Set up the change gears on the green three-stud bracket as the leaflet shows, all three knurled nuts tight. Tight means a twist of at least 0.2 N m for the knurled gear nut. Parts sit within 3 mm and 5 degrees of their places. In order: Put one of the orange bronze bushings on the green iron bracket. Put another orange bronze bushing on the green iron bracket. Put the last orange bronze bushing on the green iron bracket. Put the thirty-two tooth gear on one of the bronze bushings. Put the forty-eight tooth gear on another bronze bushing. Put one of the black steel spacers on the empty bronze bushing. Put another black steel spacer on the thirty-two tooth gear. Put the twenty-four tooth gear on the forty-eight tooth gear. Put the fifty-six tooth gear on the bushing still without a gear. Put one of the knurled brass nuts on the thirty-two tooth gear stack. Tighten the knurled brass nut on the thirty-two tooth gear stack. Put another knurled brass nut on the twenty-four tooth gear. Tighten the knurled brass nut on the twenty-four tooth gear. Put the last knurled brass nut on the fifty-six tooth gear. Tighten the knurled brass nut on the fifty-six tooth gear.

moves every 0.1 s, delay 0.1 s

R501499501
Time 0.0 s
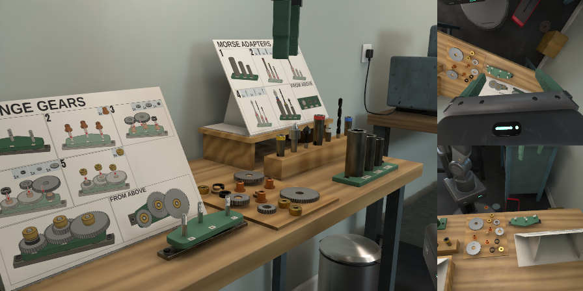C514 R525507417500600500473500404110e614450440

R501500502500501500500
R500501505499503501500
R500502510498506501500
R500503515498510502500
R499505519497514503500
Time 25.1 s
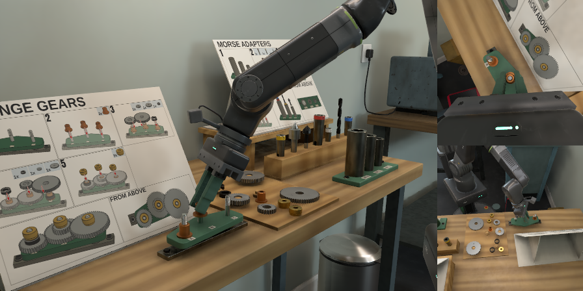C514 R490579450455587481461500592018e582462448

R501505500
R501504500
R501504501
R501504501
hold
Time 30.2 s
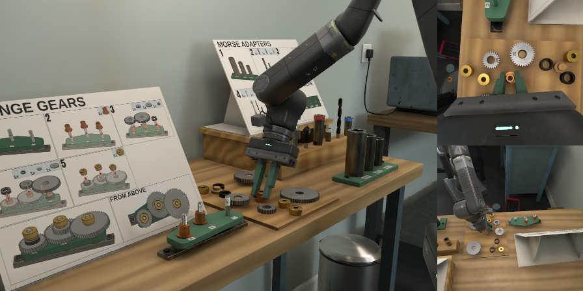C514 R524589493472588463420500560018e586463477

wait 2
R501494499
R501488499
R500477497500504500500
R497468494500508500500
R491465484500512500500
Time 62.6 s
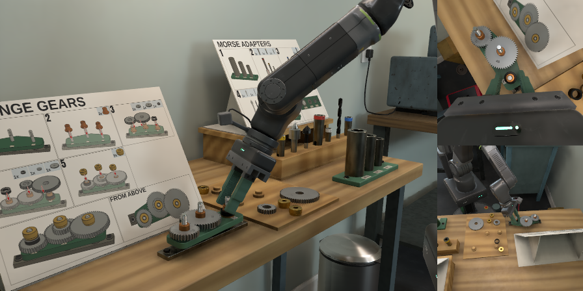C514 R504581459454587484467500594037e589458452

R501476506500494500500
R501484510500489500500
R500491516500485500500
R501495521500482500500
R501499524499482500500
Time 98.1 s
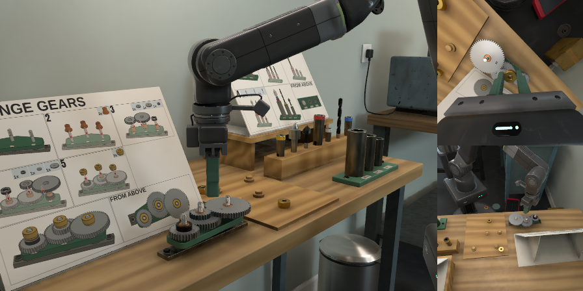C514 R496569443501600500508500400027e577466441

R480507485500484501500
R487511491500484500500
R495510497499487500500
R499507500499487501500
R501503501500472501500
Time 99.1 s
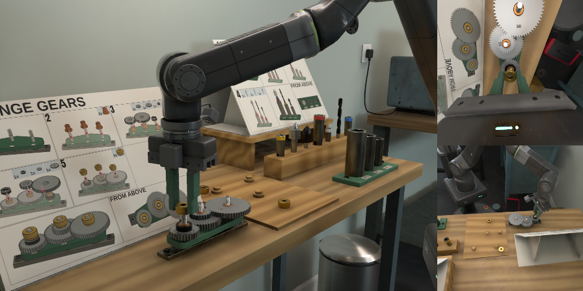C514 R485574436501600500593500462027e568473437

R501498501499446500500
R501498501499446500500
R501499501500446501500
R501499500500449501500
R501499500500468500500
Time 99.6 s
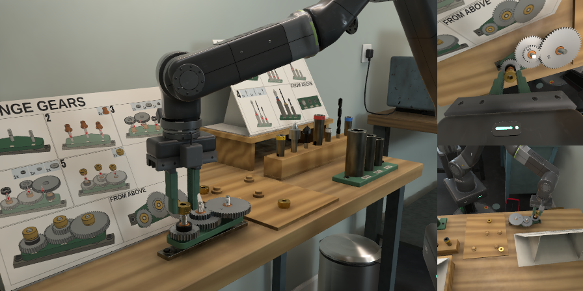C514 R485574436500600500580500560027e568473437

hold
hold
hold
R501499501
R501501501
R502503502
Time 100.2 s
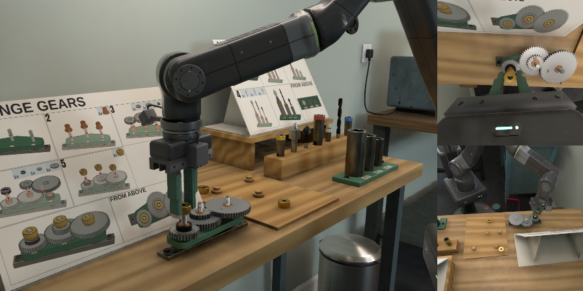C514 R485574436500600500560499580027e568473436

R502504501
R501504501
R501505501500499500500
R501504501
R501504501
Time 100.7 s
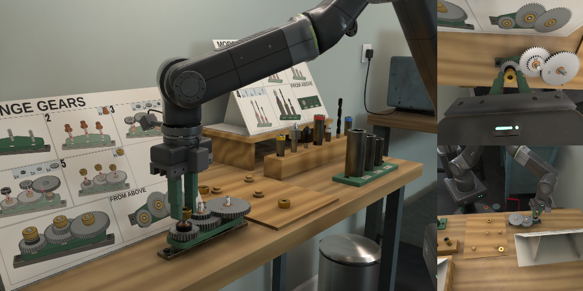C514 R485576436501600500559500581027e567474436

R501503501
R501501501
hold
hold
R501501501500523500500
R501501501500545500500
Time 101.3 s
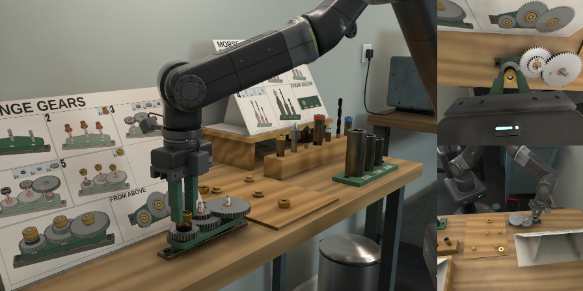C514 R485578436501600500563500578027e566474436

R501501501500552500500
R501501501500553500500
R501501501500553500500
R501501501501553500500
R501501501501553500500
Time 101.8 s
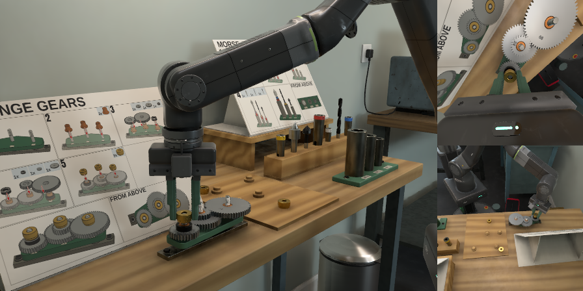C514 R486578436500600500600500491027e566474436

R501501501500553500500
R501500501500553500500
R501500501500553500500
R500500501500553500500
R500500501500553500500
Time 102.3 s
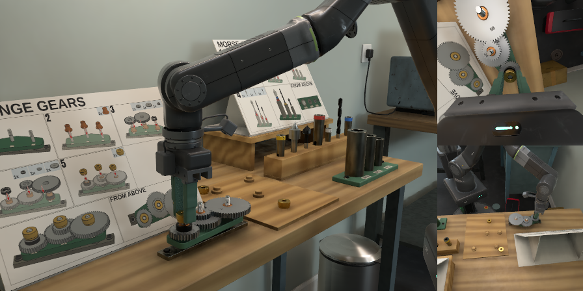C514 R486578436500600500546500411027e567474436

R500500501500553500500
R500500501501553500500
R500500501501553500500
R500500501500553501500
R500500501500553501500
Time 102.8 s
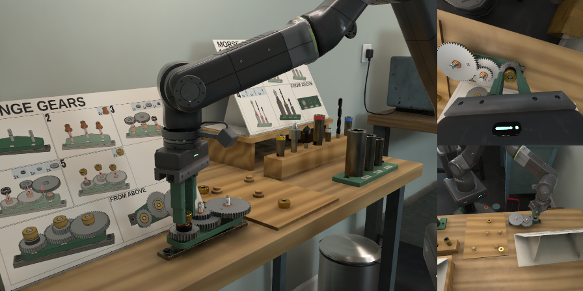C514 R486578436501600500450500414027e566474436

R500499501501553500500
R500499501501553500500
R500499501500554501500
R500499501500554501500
R500499501501553500500
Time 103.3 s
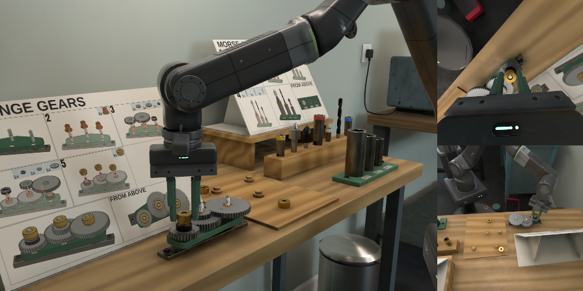C514 R486578436501600500400501497027e566474436

R500499501501553500500
R500499501500553501500
R500499501500553501500
R500499501500549500510
R500499501500531500506
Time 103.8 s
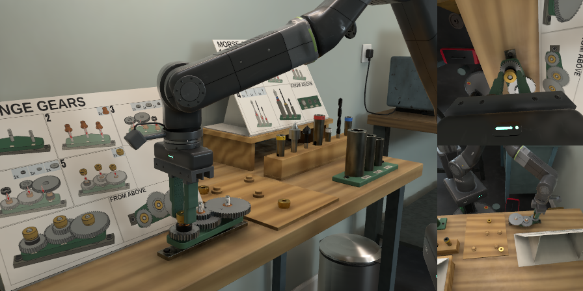C514 R485578436501600500443501582027e566474436

R501499501501511501500
hold
hold
hold
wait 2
R501499501500477500500
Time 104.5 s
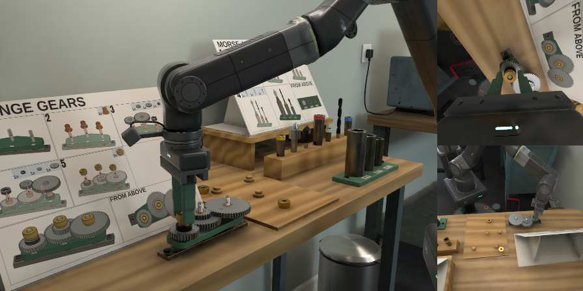C514 R485578436500600500459500591033e567474436

R501499501499454500500
R501499501499446500500
R501499500500446500500
R501499500500446500500
R501499500500445500500
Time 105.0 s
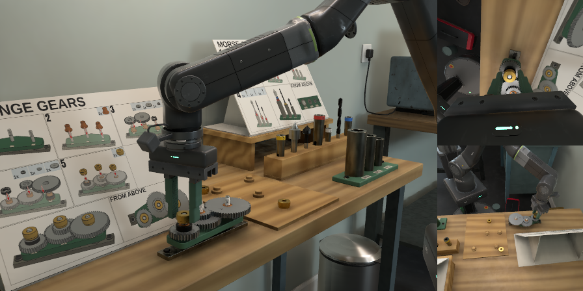C514 R485578436500600500407500537033e566474436

R501499501500445500500
R501499501500446500500
R501499501499446500500
R501499501499446500500
R501499500500446500500
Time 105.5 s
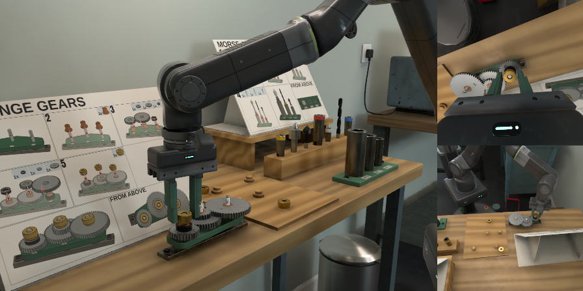C514 R485578436500600500421500439033e566474436

R501499500500446500500
R501499500500445500500
R501499501500445500500
R501499501500446500500
R501499501500446500500
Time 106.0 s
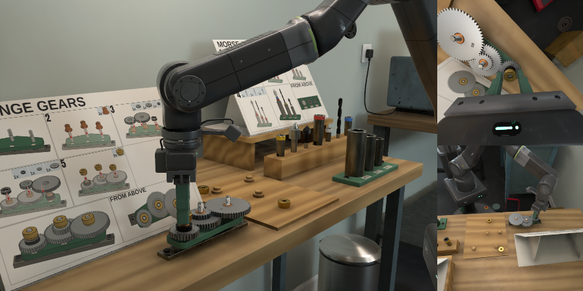C514 R485578436501600500514500401033e566474436

R501500500500446500500
R501500500499446500500
R501499501499445500500
R501498501500445501500
R501499500500446501500
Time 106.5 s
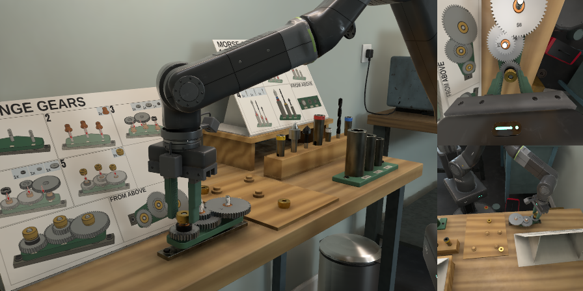C514 R485578436501600500592499462033e566474436

R502499500500446500500
R501499501500446500500
R501499501500446500500
R501499501500446500500
R501499500500445500500
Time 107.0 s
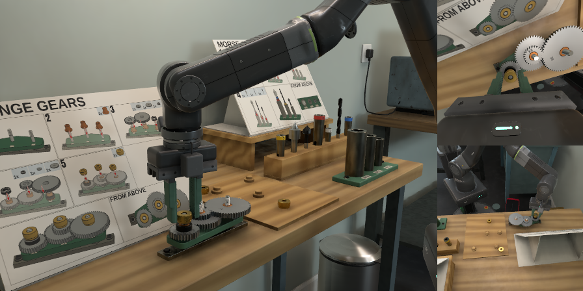C514 R485578436500600500580499560033e566474436

R501499500499445500500
R501499501499450500500
R501499501500469500500
hold
hold
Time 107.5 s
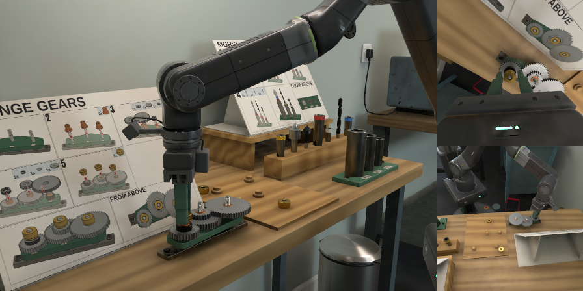C514 R485578436501600500503500600033e566474436

R501499501500500501481
hold
hold
hold
R501500501500504500500
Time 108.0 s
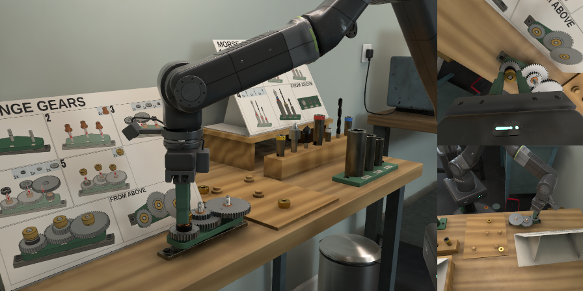C514 R485578436500600500502500600027e567474436

R501500501500523500500
R501500501500544500500
R501500501500553500500
R501500500500554500500
R501500500500554500500
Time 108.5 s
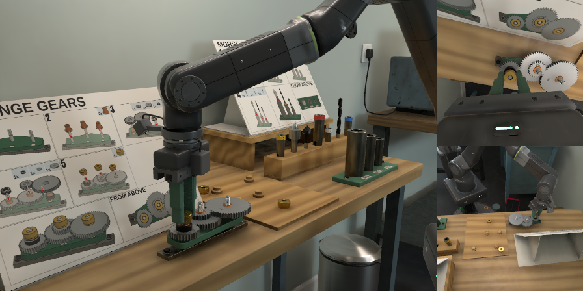C514 R485578436500600500554500584026e566474436

R501500500500554500500
R501500500500554500500
R501500500500555500500
R500500500500555500500
R500500500500554500500
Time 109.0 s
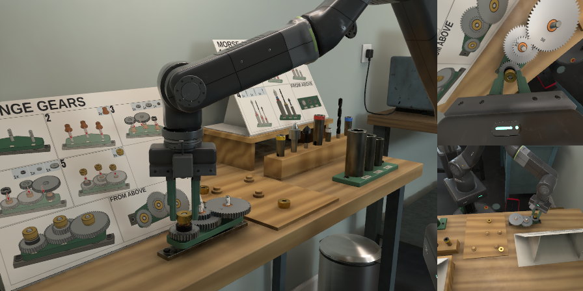C514 R486578436500600500600500496027e566474436

R500500500500554500500
R500500500500554501500
R500500500500554501500
R499500500500555500500
R499500500500555500500
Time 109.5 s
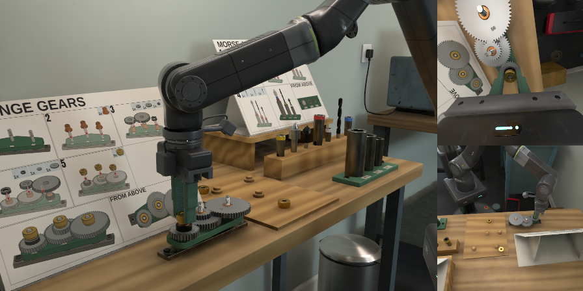C514 R486578436500600500547500412027e567474436

R499500501500554501500
R499500501500554501500
R499500501501554501500
R499500501501554501500
R499500501500555501500
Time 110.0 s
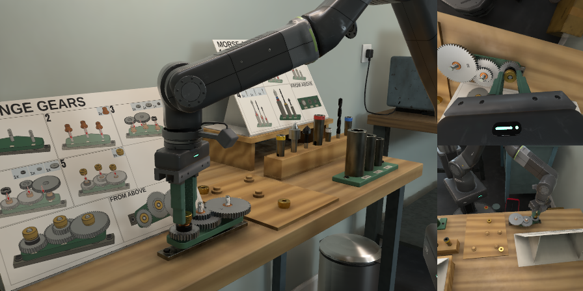C514 R486578436501600500448500415027e566474436

R500500501500555500500
R500500501500554500500
R500500502500554501500
R500500502501554501500
R500500502501555500500
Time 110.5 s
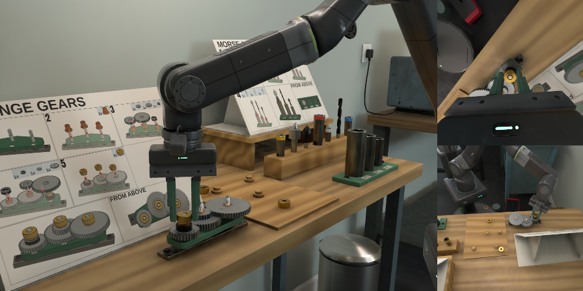C514 R486578436501600499400501502027e566474436

R500499502500555500500
R500499501500554501500
R501499501501550500510
R501499501501531500506
R501499501500511501500
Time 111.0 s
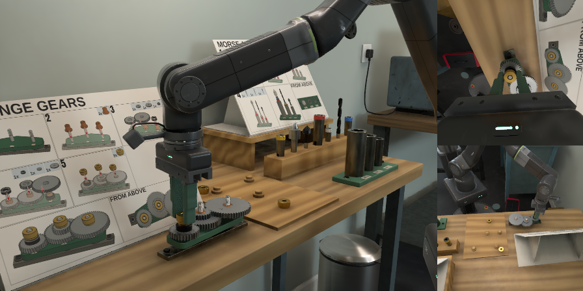C514 R485578436501600500449501586027e566475436

hold
hold
hold
hold
hold
R501499501500477500500
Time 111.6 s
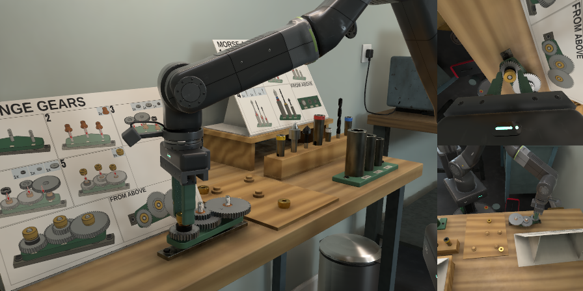C514 R485578436500600500458500591033e566474436

R501499501500454500500
R501500501500446500500
R501500500500446500500
R501499500500446500500
R501499501500445500500
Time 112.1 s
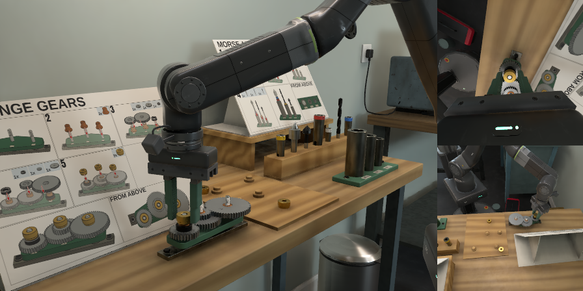C514 R485578436500600500404500527033e566474436

R501499501500445500500
R501499501500446500500
R501499500499446500500
R501499500499446500500
R501499501500446500500
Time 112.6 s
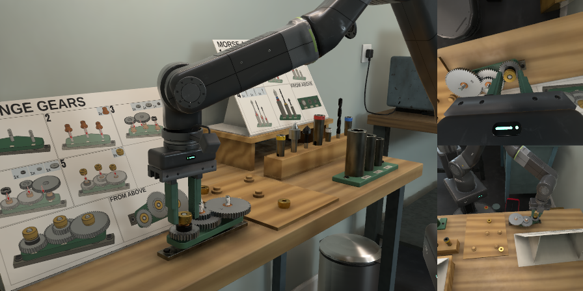C514 R485578436500600500428500430033e566474436

R501499501500446500500
R501499500500446500500
R501499500500446500500
R501499500500445500500
R501499501500445500500
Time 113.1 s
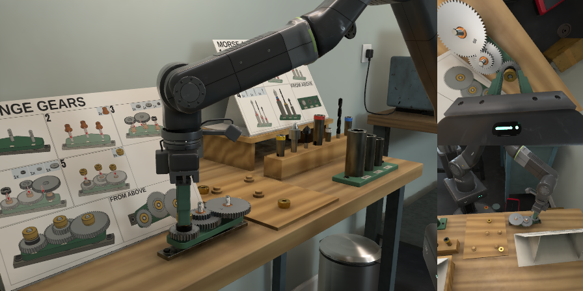C514 R485578436500600500524500403033e566474436

R501499501500446500500
R501499501500446500500
R501499501500446500500
R501499500499446500500
R501499500499446500500
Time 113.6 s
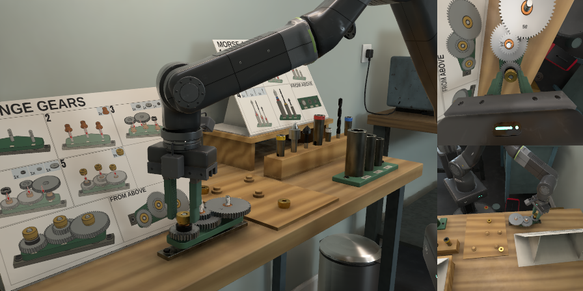C514 R485578436501600500596499471033e566475436

R501500501500446501500
R502499501500446501500
R502499500500446500500
R501499500500445500500
R501499501500445500500
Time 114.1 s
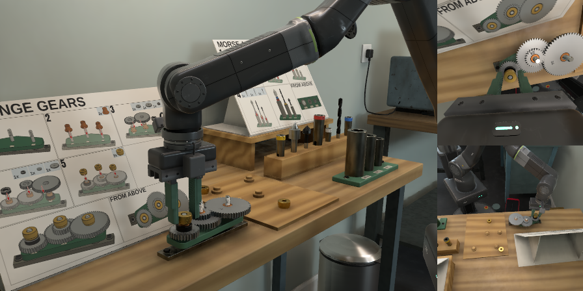C514 R485578436500600500573499568033e566474436

R501499501500446500500
R501499501499450500500
R501499500499469500500
hold
hold
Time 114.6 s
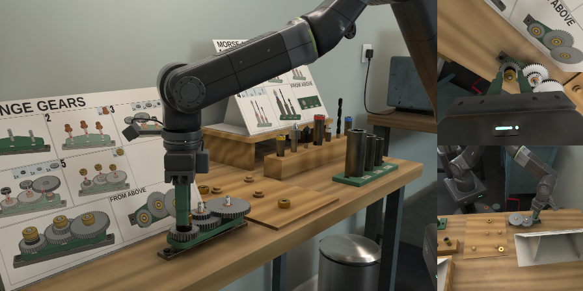C514 R485578436501600500502500600033e566474436

R501499501500500500481
hold
hold
hold
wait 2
R501499501500504501500
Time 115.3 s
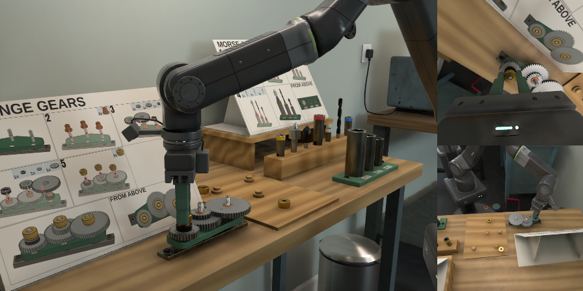C514 R485578436501600500502500600027e566474436

R501499501500523501500
R501500501500543500500
R501500501500552500500
R501500501500554500500
R501500500500555500500
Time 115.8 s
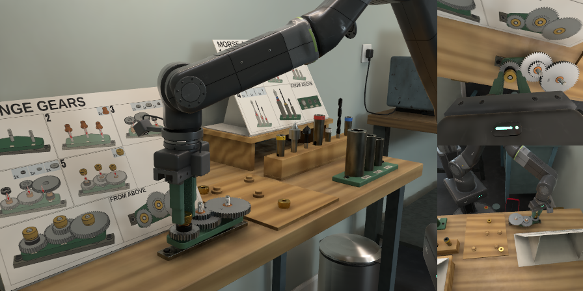C514 R485578436500600500554500584026e566474436

R501500500500555500500
R501500500500554500500
R500500500500554500500
R500500500500554500500
R500500500500554500500
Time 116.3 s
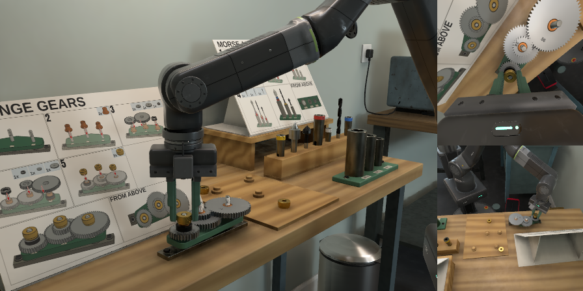C514 R486578436500600500600500496026e566474436

R500500500500555500500
R500500500500555500500
R500500500500554500500
R500500500500554500500
R499500500500554500500
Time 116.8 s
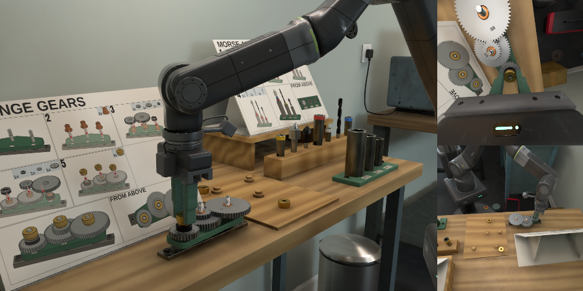C514 R486578436500600500547500412026e566474436

R499500501500554500500
R499500501500555501500
R499500501500555501500
R499500501500554501500
R499500501501554501500
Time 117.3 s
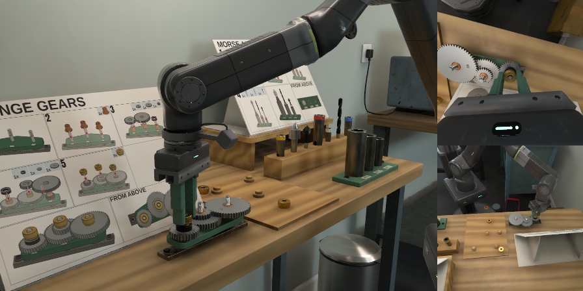C514 R486578436501600500447500415026e566475436

R500500501501554500500
R500500501500554500500
R500499502500555500500
R500499502501555500500
R500499502501554500500
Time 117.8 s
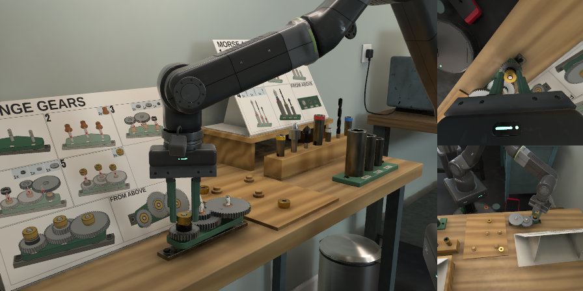C514 R486578436501600499400501503027e566474436

R500499502501554500500
R500499501500555501500
R501499501500551501510
R501499501500531500506
R501499501501510500500
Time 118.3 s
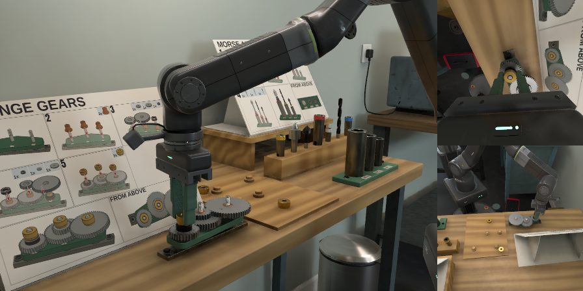C514 R485579436500600500450501587027e566474436

hold
hold
R501499501
hold
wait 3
R501499500499477500500
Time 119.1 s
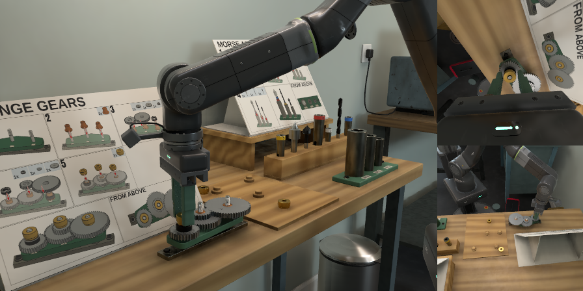C514 R485579436500600500458500591033e566475436

R501499500499454500500
R501499501500447500500
R501499501500446500500
R501500500500446500500
R501500501500446500500
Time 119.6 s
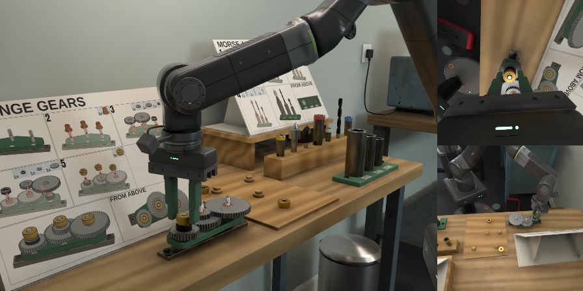C514 R485578436501600500407500537033e566475436

R501499501499445500500
R501499501499446500500
R501499500500446500500
R501499500500446500500
R501499500500446500500
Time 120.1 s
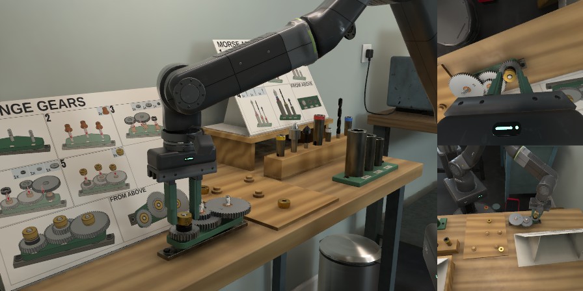C514 R485579436500600500421500439033e566475436

R501499501500446500500
R502499501499445500500
R501499501499445500500
R501499501500446500500
R501499500500446500500
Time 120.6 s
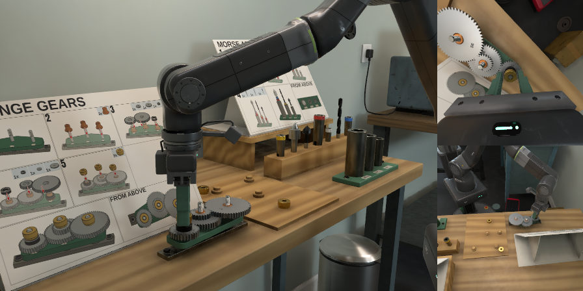C514 R485579436500600500514500401033e566475436

R501499500500446500500
R501499501500446501500
R501499501500446501500
R501499500500446500500
R501499500500445500500
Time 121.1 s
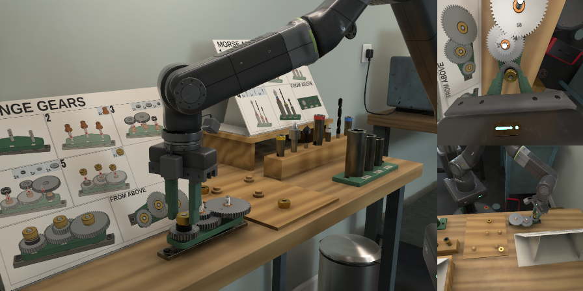C514 R485579436500600500592500461033e566474436

R501499501500445500500
R502499501500446500500
R501499500500446500500
R501499500500446500500
R501499501499446500500
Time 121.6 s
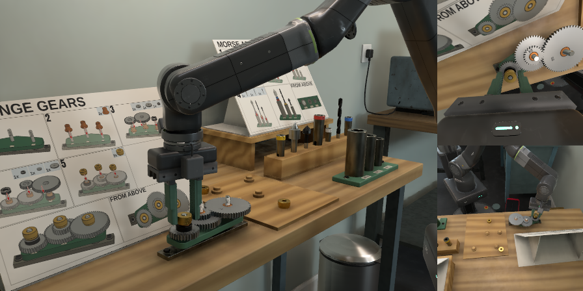C514 R485579436500600500580500560033e566475436

R501499501499446500500
R501499501500450500500
R501499500500469500500
R501499500500489500500
hold
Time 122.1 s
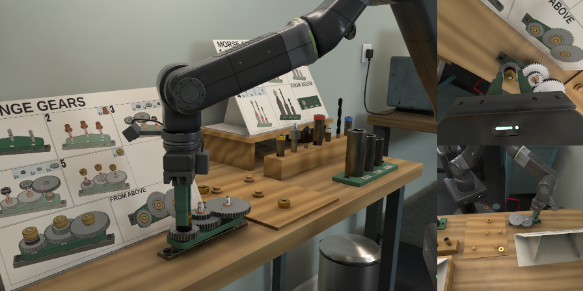C514 R485578436501600500504500600033e566475436

R501499501500500501481
hold
hold
hold
hold
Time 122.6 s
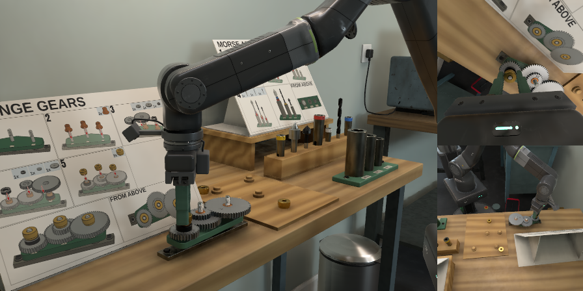C514 R485578436500600500502500600027e566474436

hold
R501500501500504500500
R501500501500523500500
R501500501500544500500
R501500501500553500500
R501500500500554500500
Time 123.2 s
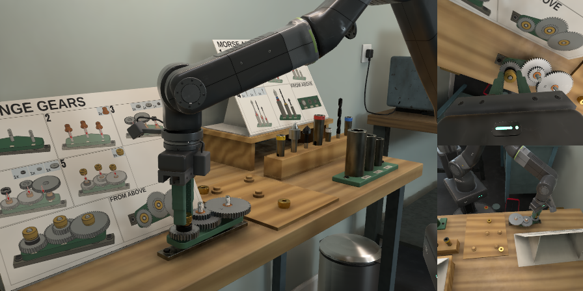C514 R485578436500600500536500593027e566474436

R501500500500554500500
R501500500500554500500
R501500500500554500500
R501500500500554500500
R500500500500555500500
